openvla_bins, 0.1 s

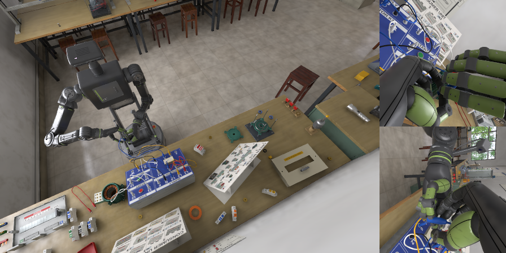R -441 84 1147, 63 65 43, 59 -76 29, 25, tips 15 27 125, 21 67 125, 4 67 126, -13 68 122, -28 70 109. L -442 100 1166, -74 64 -23, -66 -63 41, 0, tips 19 -38 106, 20 -58 107, 6 -45 63, -10 -43 56, -22 -41 51. Base. Camera 2018, -4 -51 -86

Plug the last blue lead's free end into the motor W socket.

128 128 129 128 128 128 68 128 128 128 128 128 128 128 128 128 128 128 128 128 128 128 128 128 128 128 128 128 0 128 128 128 128 128 128 128 128 128 128 128 128 128 128 128 128 128 128
